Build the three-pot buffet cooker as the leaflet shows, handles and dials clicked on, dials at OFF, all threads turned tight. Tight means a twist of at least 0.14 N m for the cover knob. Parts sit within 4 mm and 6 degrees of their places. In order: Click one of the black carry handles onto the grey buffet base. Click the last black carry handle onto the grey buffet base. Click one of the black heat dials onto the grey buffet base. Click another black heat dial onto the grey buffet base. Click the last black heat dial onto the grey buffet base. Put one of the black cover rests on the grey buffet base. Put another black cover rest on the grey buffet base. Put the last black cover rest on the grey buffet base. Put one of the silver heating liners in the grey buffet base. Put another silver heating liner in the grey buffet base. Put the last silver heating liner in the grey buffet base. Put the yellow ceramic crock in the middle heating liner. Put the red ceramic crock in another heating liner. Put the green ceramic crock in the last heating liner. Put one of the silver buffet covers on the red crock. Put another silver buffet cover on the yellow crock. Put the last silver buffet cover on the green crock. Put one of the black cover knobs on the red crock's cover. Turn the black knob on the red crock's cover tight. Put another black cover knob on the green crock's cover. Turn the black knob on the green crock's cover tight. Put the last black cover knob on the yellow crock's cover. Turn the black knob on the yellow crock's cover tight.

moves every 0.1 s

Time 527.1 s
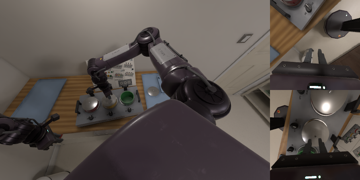C555 R453648335500600501443500582024e518548343 L400638262500600500575500433020e385540195 E455555

R539486515
R551493520
R558500522e552495504
R560506522
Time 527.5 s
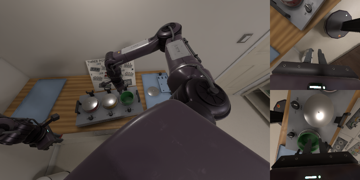C555 R475646344500600500443500582024e539545345 L400638261500600500575500433020e384541194 E455555

R559508522
R558509522
R558510522
R558511521
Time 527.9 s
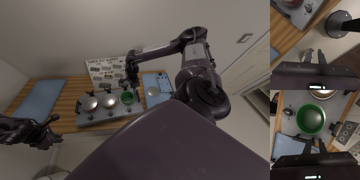C555 R501651355500600500443500582024e563547341 L399638262500600500575500433020e384541195 E455555

R558512521
R557514521500500500500
R556518521
R555520521
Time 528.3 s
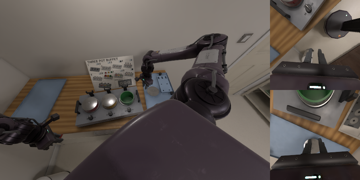C555 R526659365500600500443500582024e579550333 L399638262500600500575500433020e384541195 E455555

R550522519
R544522516
R535522512
R525521508
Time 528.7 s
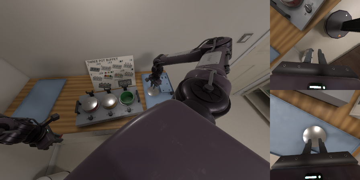C555 R544669372500600500443500582024e584551329 L399638262500600500575500433020e383541195 E455555

R514518505
R506513502
R501507499
hold
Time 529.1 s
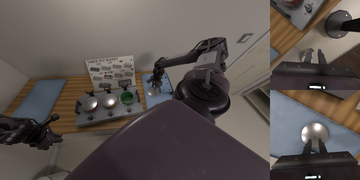C555 R547675373500600500443500582024e582553331 L399638262500600500575500433020e384541194 E455555

hold
hold
hold
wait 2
R499498498
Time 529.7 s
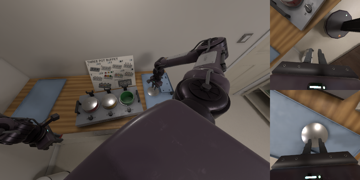C555 R547675373500600500443500582024e582553331 L399638262500600500575500433020e384541195 E455555

hold
hold
hold
R501507498
R501515498
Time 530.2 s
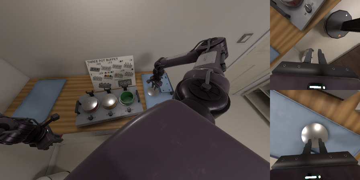C555 R547676373500600500443500582024e581553332 L399638262500600500575500433020e384541195 E455555

R500514499
R500510499
R500508498e495506502
R500506498e497507501
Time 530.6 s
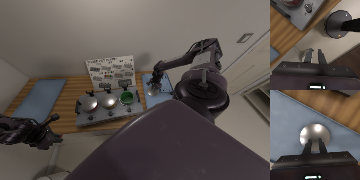C555 R547681373500600500443500582024e578555333 L399638262500600500575500433020e384541194 E455555

hold
hold
R500499499
R500499499500500500476
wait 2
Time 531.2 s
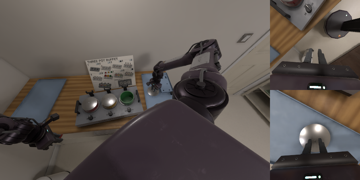C555 R547682373500600500443500582024e578556333 L399637262500600500575500433020e384540194 E455555

R500499498
hold
hold
R500498499
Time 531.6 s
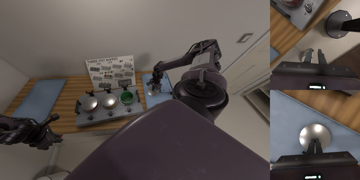C555 R547682373500600500443500582004e578556333 L399637262500600500575500433020e384540195 E455555

R500491499
R500483499
R500477498
R500474498
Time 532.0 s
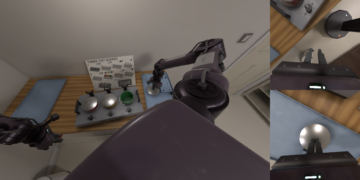C556 R547676372500600500443500582004e582554331 L399637261500600500575500433020e384540194 E455555

R500479498
R500486499
R500492499
hold
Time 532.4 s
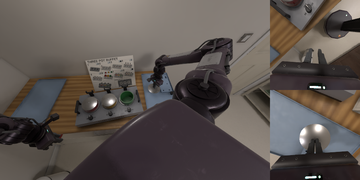C555 R547670372500600500443500582004e585552329 L399637262500600500575500433020e384540195 E455555

hold
R500499499
R499498498
R493491495
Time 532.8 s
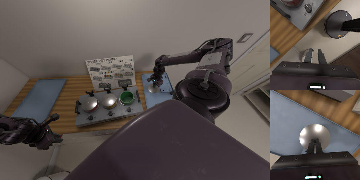C555 R546669372500600500443500582004e585552329 L399637262500600500575500433020e384540194 E455555

R485483491
R475474485
R466466481
R459462478
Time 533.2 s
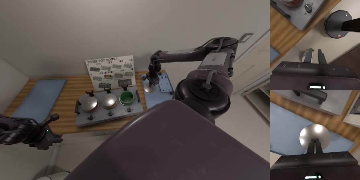C555 R534657366500600500443500582004e586551327 L399637262500600500575500433020e383540194 E455555

R455463476
R451469473
R447476471
R445483471e463497524
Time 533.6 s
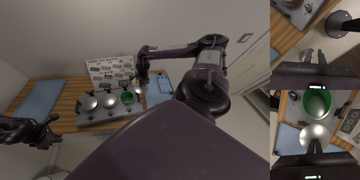C555 R511645355500600500443500582004e579551333 L399637262500600500575500433020e384541195 E455555

R444489471e455496525
R446495471e452499522
R452499473e451501518
R462506478e459504512
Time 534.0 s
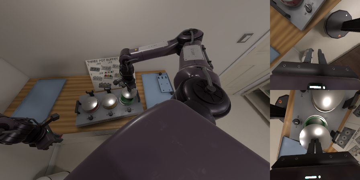C555 R489643343500600500443500582004e560549342 L399637262500600500575500433020e384540195 E455555

R472512483
R484514490
R494513496
R499508499
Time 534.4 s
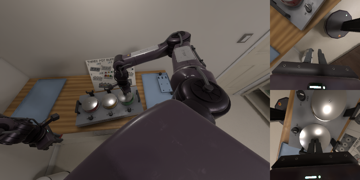C555 R482650340500600500443500582004e551552344 L400637262500600500575500433020e384540195 E455555

hold
R501498499
hold
hold
hold
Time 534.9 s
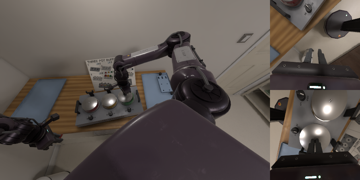C555 R482650340500600500443500582004e551553344 L399637262500600500575500433020e384540195 E455555

R505504502
R509508504
R508508503
R504507501
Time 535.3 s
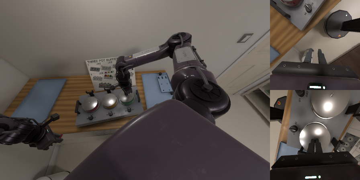C555 R485653341500600500443500582004e552554344 L399637262500600500575500433020e384540195 E455555

R502507499
R500506499
R500503499
hold
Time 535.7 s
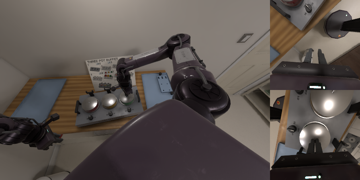C555 R485656341500600500443500582004e552555344 L399637262500600500575500433020e384540195 E455555

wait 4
R501499499
hold
hold
R501500498500500500519
hold
hold
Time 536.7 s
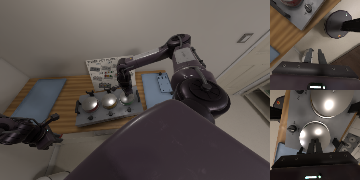C555 R485656341500600500443500582004e552555344 L399637262500600500575500433020e384540195 E455555

hold
hold
R500499499
hold
hold
